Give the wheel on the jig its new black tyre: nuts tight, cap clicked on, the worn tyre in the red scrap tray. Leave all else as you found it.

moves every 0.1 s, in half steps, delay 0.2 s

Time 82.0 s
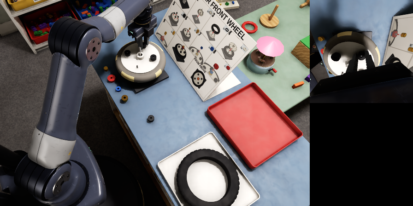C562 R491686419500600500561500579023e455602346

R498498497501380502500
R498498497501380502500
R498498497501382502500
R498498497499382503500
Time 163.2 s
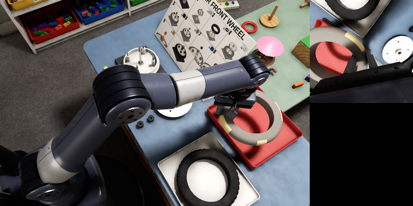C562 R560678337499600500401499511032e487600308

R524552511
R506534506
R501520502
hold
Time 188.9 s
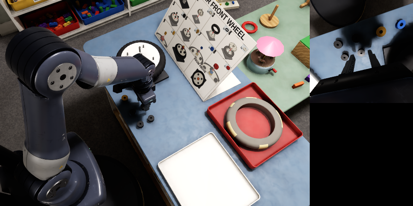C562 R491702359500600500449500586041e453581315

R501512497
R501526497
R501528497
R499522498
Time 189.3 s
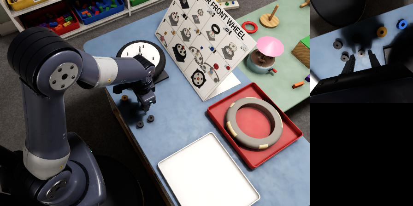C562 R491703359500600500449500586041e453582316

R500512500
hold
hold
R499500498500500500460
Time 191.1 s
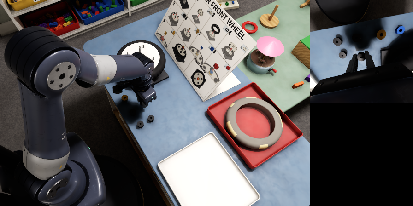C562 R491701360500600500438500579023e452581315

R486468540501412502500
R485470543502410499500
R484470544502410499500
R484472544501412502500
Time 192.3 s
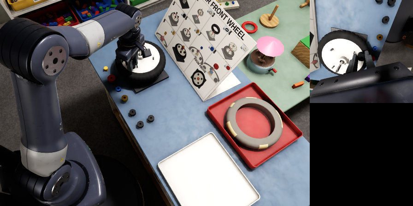C562 R481680390500600500456500410023e446582323

R483484550503414501500
R484488552503426501500
R483494550501442502500
R487504535500468500500
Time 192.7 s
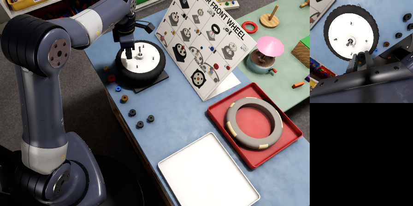C562 R477676401500600500521500402023e445585329

R493512519500488500500
R499510506
hold
hold
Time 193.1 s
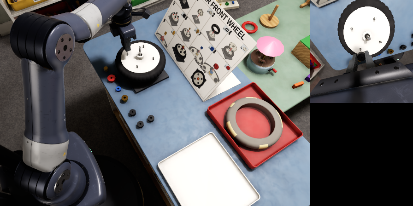C562 R474676409500600499548499412023e445589335

hold
hold
R499500498
R502504499
R502508499
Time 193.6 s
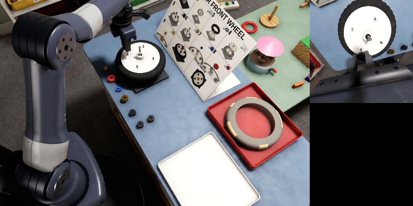C562 R474677409500600500548500412023e445589335

R502510499
R501510497
R501510497
R501510497
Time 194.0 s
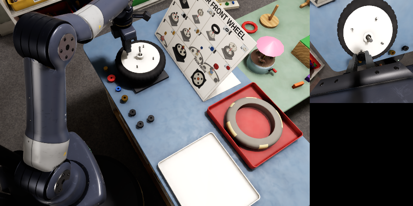C562 R475679410500600500548500412023e446590336

R499510498
R499510498
R499508498
R501508497
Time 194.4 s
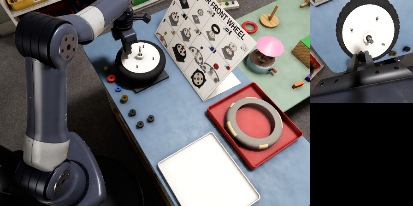C562 R475682410500600500548500412023e446591336

R501508497
R501510497
R499510498
R499510498
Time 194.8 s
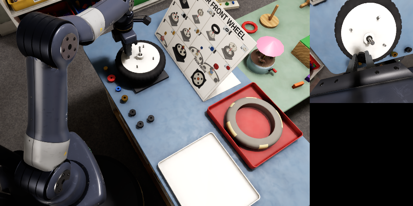C562 R475684409500600500548500412023e446591337

R501508497
R501506497
hold
hold
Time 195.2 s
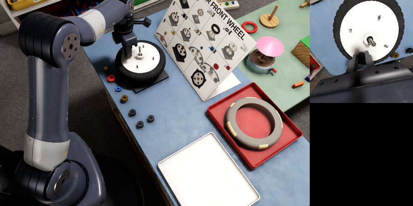C562 R475686410500600500548500412024e447592338

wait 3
R501500497
hold
hold
R501500497500548500500
R501500497500598500500
R501500497500616500500
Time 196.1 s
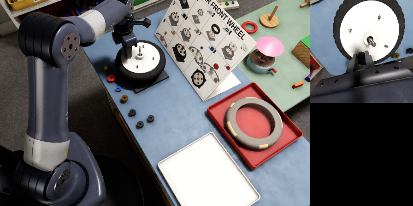C562 R475686409500600500544500410023e446592338

R501500497500620500500
R501500497500620500500
R502500499498620501500
R502500499498620501500
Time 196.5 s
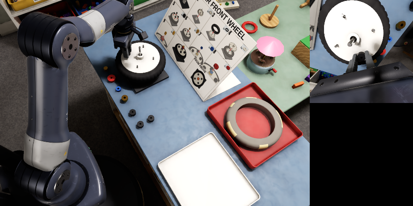C562 R475687409500600500460500408023e447592338

R501500497499620498500
R501502497499618498500
R501500497498618501500
R501500497498618501500
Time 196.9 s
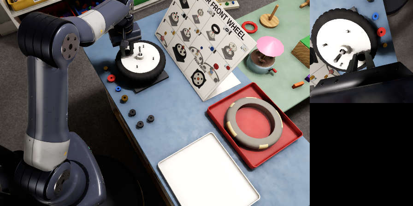C562 R475687409500600501404501474023e447592338

R501502497497616499500
R501502497497616499500
R502500496500620500500
R503500498500620500500
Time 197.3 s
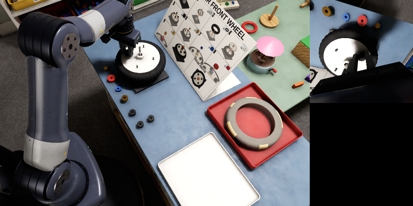C562 R475687410500600500418500557023e446592338

R503500498497618499500
R503500498497620499500
R502502496499618498500
R502502496499620498500
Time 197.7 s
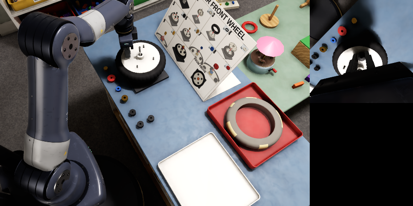C562 R474687410500600500493500600023e447592338

R502502496497620499500
R502500496498620501500
R502500496498618501500
R501502494497618499500
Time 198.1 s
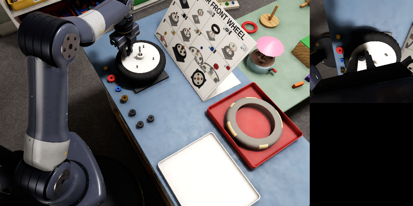C562 R475687410500600501565499576023e446592338

R501502494497612499510
R501500494498570501500
R502500496498526501500
hold
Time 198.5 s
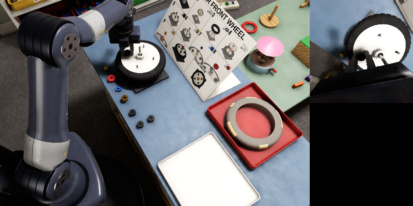C562 R475687409500600501600500493030e446592338

R499498498500492500500
R499498498500450500500
R499498498500406500500
R499498498501384502500
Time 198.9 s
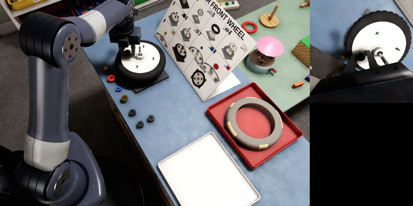C562 R475687409500600500600500495033e447592338

R499498498501380502500
R501498497503382501500
R501498497502382499500
R501498497500380500500
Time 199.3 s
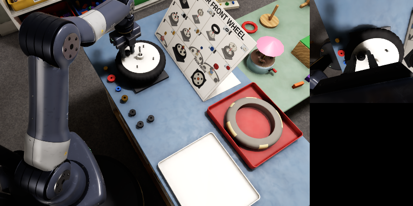C562 R475687409500600500577500564033e447592338

R499498498500378500500
R499500498501380502500
R501498497501380502500
R501498497500382500500
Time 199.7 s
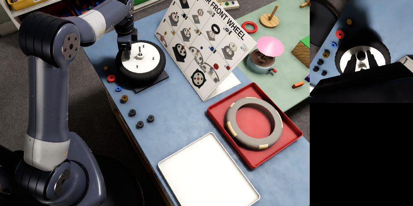C562 R475687410500600500488500599033e447592338

R499498498500380500500
R499498498501380502500
R501498497501382502500
R501498497502380499500
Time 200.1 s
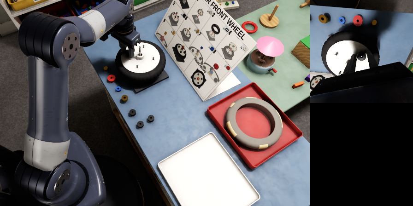C562 R475687410500600500416500554033e447592338

R499498498502380499500
R499498498500382500500
R501498497500380500500
R501500497501382502500
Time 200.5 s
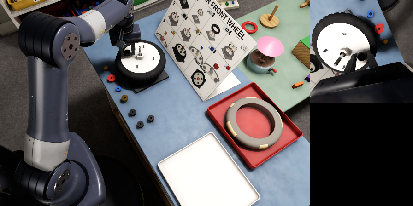C562 R475687409500600500402500479033e447592338

R501498497501380502500
R499498498500382500500
R499498498502380499500
R499498498501380502500
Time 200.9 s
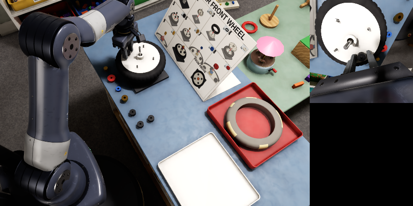C562 R475687409500600500465500406033e447592338

R501498497501388502466
R501498497500430500500
R501498497502476499500
hold
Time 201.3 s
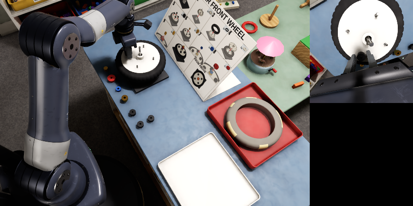C562 R475687409500600500545500411028e447592338

R501498497500508500500
R501498497500550500500
R501500497500594500500
R501498497499618498500
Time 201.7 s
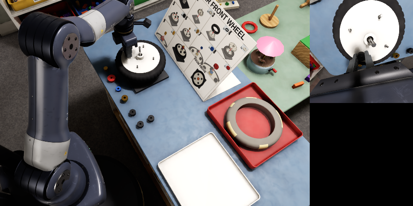C562 R475687409500600500544500410022e447592338

R501498497499618498500
R501498497499620498500
R501498497499618498500
R501498497499620498500
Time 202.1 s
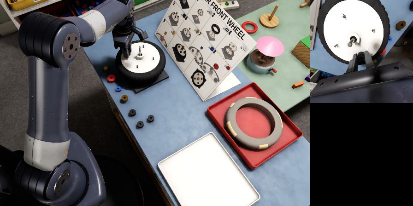C562 R475687409499600500461500408022e447592338

R502498499499620498500
R502498499497618499500
R501498497497620499500
R501500497499620498500
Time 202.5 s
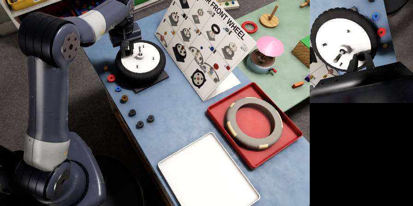C562 R475687409500600501408500462022e447592337

R501500497499620498500
R502500496497620499500
R502500496497618499500
R502500496497620499500
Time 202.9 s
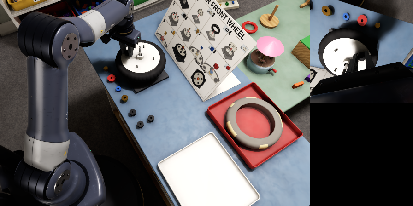C562 R475687410500600501418500557022e447592338

R502500496497620499500
R502500496498618501500
R501500494498618501500
R501502494497620499500
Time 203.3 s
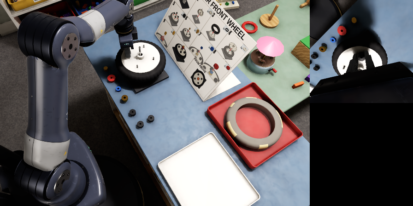C562 R475687410500600501493499600022e447592338

R501502494497620499500
R501502494498620501500
R501500494498622501500
R499502496498620501500
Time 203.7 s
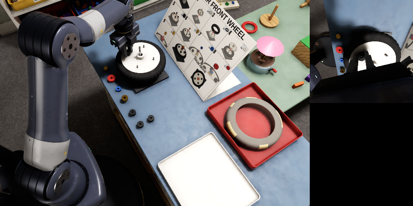C562 R475687410500600501572499569022e446592338

R499502496498610501512
R499502496498572501500
R501500497
R499498498500504500500
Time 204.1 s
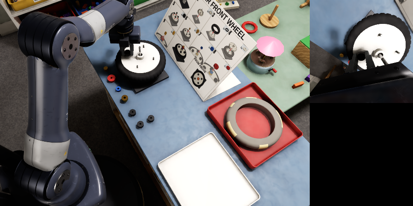C562 R475687410500600501600500500024e447592338

hold
hold
hold
R501498497500450500500
R502498499500402500500
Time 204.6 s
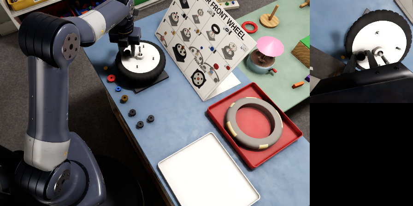C562 R475687409500600500599500488034e447592338

R502498499500384500500
R499498498501380502500
R499498498501380502500
R501498497503382501500
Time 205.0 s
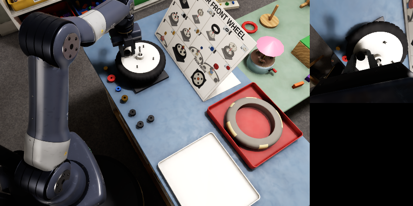C562 R475687409500600500594500534034e447592338

R501500497503380501500
R501498497500382500500
R499498498500380500500
R499498498500382500500
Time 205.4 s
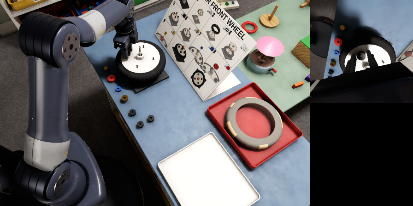C562 R475687409500600501522499598034e447592338

R499498498501382502500
R499498498501382502500
R501500497500380500500
R501500497500380500500
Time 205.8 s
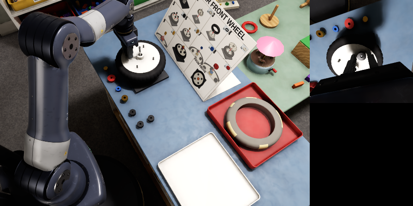C562 R475687410500600500438500579034e447592338

R501498497501380502500
R501498497501380502500
R499498498502380499500
R499498498502380499500
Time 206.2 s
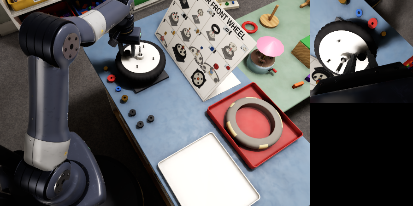C562 R475687409500600500400500501034e447592338

R499498498501382502500
R501498497501382502500
R501498497500380500500
R501498497502382499500
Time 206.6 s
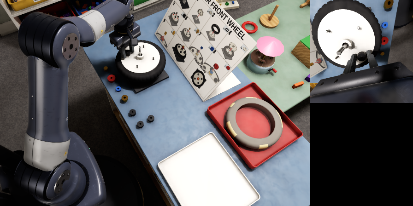C562 R475687410500600500436500423034e447592338

R499500498503378501500
R499498498501388502466
R501498497500430500500
hold
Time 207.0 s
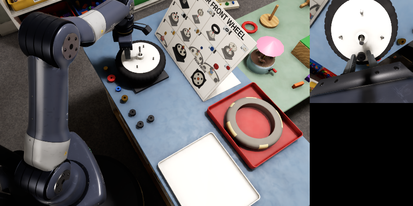C562 R475687409500600500509500400034e447592338

R501500497500496500500
R501498497500508500500
R501500497500550500500
R501500497500594500500
